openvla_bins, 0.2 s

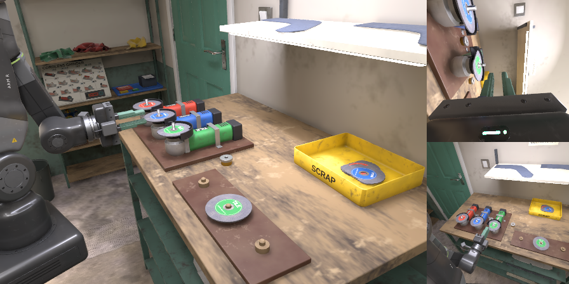R -205 -70 948, 89 -24 38, -7 -91 -41, 16. Base. Camera 474, -7 -91 -42

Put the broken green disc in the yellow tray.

132 142 137 128 128 128 38 128 128 128
